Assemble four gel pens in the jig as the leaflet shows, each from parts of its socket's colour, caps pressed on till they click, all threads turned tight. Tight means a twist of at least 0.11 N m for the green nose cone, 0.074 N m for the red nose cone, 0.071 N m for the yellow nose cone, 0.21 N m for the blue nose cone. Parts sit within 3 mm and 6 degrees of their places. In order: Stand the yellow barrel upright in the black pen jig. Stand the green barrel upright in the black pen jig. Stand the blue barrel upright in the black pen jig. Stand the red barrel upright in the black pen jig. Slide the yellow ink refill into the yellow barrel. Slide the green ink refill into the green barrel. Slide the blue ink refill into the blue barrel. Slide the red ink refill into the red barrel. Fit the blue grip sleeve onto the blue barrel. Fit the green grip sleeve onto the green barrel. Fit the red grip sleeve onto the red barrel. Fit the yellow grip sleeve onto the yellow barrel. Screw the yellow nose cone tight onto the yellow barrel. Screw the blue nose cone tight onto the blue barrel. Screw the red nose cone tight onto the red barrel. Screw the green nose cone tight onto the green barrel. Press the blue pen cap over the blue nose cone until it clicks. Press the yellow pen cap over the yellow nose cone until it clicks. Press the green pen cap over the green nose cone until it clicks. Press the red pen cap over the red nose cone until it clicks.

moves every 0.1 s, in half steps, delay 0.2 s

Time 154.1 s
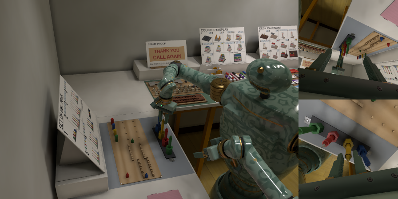C532 R529700512500600501411499546025e548654581 L564680437467570563412500453080e622665347

R502498500500380500500
R502500500500380500500
R500500500500382500500
R500498500500382498500
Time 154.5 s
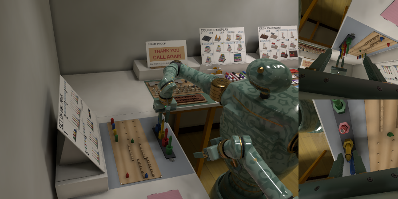C532 R529700512499600501408499462025e548653581 L564680437467570563412500453080e622665347

R500498500500380498500
R500498500500380500500
R502498502500386500500
R502500502500406500500
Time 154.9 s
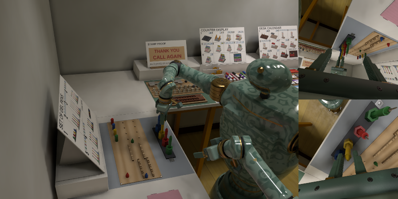C532 R529700512500600500469500405025e548653581 L564680437467570563412500453080e622665347

R500500500500432500488
R500500500500464500500
R502498500500488500500
R502498500
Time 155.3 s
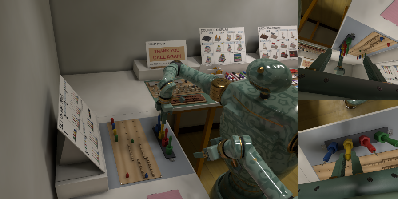C532 R529700512500600500529500404016e549653581 L564680437467570563412500453080e622665347

R500498500500504500496
R500500500500524500500
R502500500500548500500
R502500500500580500500
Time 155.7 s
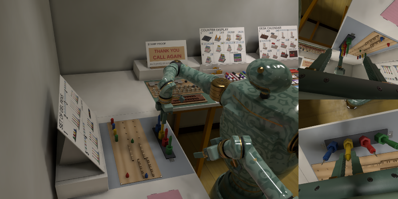C532 R529700512500600500528500404015e549653581 L564680437467570563412500453080e622665347

R500500500500604500500e498496500
R500500500500616500500
R500498500500618500500
R502498500500618502500
